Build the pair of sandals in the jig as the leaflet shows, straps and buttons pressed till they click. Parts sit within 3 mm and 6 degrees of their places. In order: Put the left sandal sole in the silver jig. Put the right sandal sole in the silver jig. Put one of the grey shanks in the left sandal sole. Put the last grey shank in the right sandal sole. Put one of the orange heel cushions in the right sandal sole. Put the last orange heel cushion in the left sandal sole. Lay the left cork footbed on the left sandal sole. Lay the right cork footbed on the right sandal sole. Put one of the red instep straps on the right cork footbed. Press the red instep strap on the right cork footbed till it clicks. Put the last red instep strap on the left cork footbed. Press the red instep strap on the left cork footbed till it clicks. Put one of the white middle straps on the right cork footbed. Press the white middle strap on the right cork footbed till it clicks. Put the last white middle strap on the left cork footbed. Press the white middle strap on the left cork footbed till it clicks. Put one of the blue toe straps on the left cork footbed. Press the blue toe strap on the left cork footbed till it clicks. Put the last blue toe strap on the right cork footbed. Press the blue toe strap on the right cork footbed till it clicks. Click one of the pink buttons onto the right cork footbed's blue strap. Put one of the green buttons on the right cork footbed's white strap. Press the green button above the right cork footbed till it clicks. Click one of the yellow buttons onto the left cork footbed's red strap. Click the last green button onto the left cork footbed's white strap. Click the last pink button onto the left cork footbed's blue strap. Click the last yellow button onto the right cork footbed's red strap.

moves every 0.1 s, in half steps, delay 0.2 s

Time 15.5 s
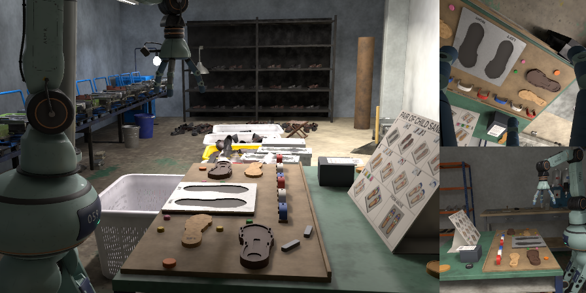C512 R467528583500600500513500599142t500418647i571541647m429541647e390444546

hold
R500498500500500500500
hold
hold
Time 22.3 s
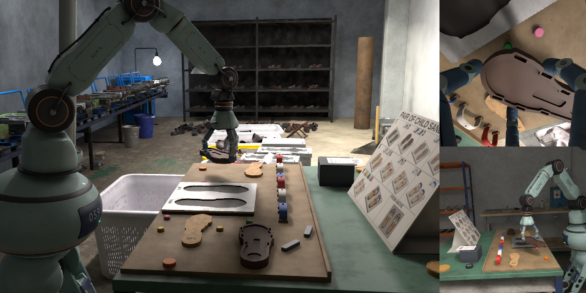C512 R502585605500600500452500588085t500450646i544525647m456524647e442467573

R518500418498422499500
R517500424498428499500
R513508442498446499500
R509518464500466500500
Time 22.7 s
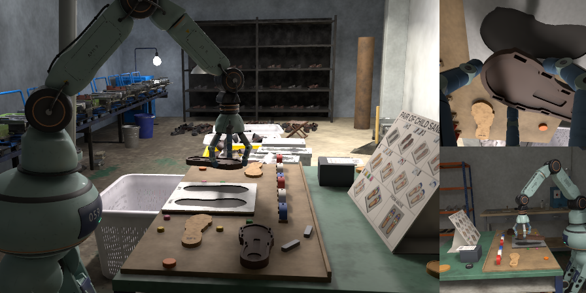C512 R506585586500600500410500545085t500450646i545525647m457525647e443465565

R504538482500482500500
R503552495
R500548500
R500532500
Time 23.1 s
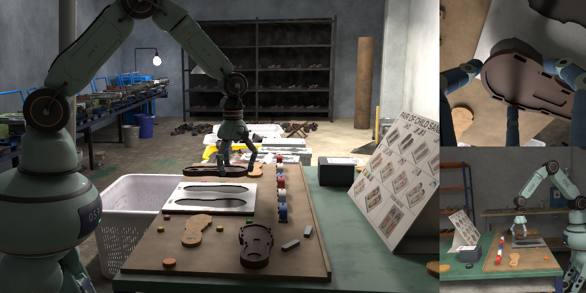C512 R508589577500600501401500516085t500450646i545524647m457525647e446467561

R500516500
hold
hold
hold
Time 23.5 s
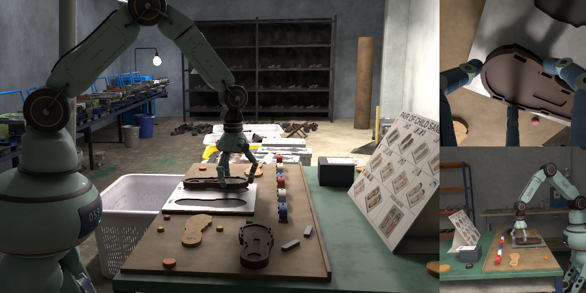C512 R509597577500600500401500516085t500450646i545524647m457525647e450471562

R500506500501502503500
R501514498502502505500
R501512498i480492497m518492497
R501506498
R500506500
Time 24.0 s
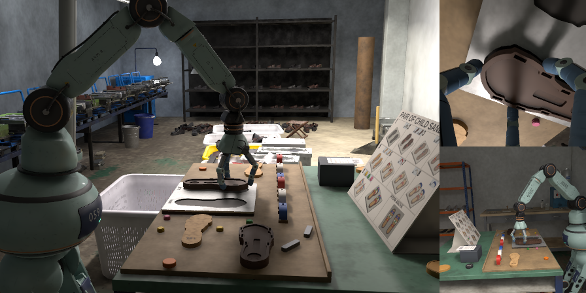C512 R508598577499600501402498517085t500450646i545524647m457525647e451472562

R500508500
R500506500
hold
hold
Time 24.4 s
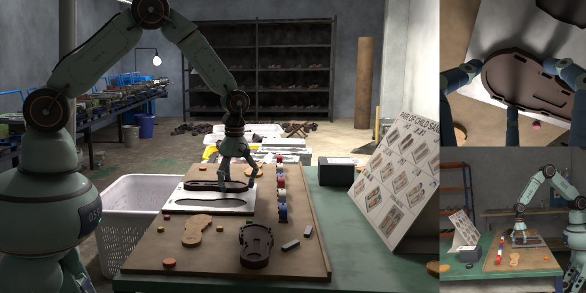C512 R509600577498600501402498517085t500450646i544525647m456525647e452473562

R499494502
R499488502
R498490499
hold
